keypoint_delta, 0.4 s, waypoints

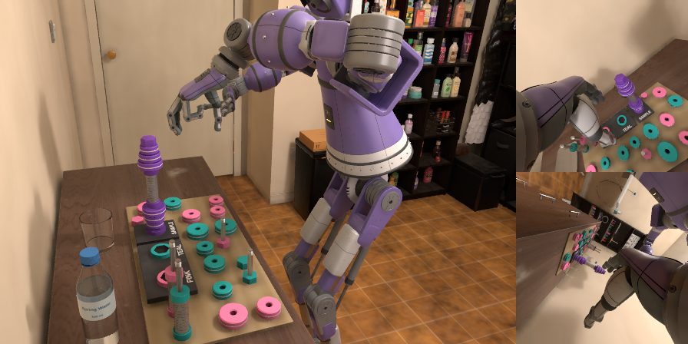R -161 473 1515, -80 15 -59, 59 0 -81, 96, tips 15 -12 123, 21 106 124, 4 106 125, -13 107 122. L -129 341 969, 0 100 0, 97 0 23, 74, tips 15 -2 124, 24 -89 126, 6 -93 125, -10 -40 66. Base. Camera 677, 1 42 91, 100 -3 0

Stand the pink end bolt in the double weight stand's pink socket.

R500500500t500500500r500500500 L524589504466500481532499519t500482500i500519500m500520500r500500500 B500500500
